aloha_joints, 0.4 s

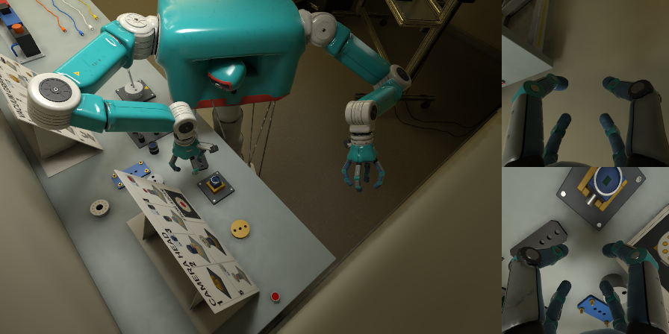R joints 88 54 -102 138 -106 66 -8, 279 -181 85, 1 0 -100, 36 -93 1, 59, tips 0 -36 123, 36 0 123, 0 36 123, -37 0 123. L joints 32 60 -30 126 37 -85 8, 489 321 162, 65 5 -76, -54 73 -41, 60, tips 0 37 123, 37 0 123, 0 -37 123, -37 0 123. Torso joints 508. Base. Camera 858 -170 920, -53 19 -83, 22 97 8
[0.551, 1.054, -0.522, 2.205, 0.643, -1.485, 0.147, 0.48, 0.000, 0.037, 0.123, 0.037, 0.000, 0.123, 0.000, -0.037, 0.123, -0.037, 0.000, 0.123, 1.535, 0.944, -1.786, 2.408, -1.854, 1.150, -0.137, 0.47, 0.000, -0.036, 0.123, 0.036, 0.000, 0.123, 0.000, 0.036, 0.123, -0.037, 0.000, 0.123, 0.508, 0.000, 0.000, 0.000]

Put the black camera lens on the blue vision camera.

[0.555, 1.051, -0.524, 2.202, 0.643, -1.487, 0.145, 0.48, 0.000, 0.037, 0.123, 0.037, 0.000, 0.123, 0.000, -0.037, 0.123, -0.037, 0.000, 0.123, 1.532, 0.946, -1.787, 2.407, -1.856, 1.149, -0.140, 0.47, 0.000, -0.037, 0.123, 0.036, 0.000, 0.123, 0.000, 0.036, 0.123, -0.037, 0.000, 0.123, 0.508, 0.003, 0.003, -0.068]
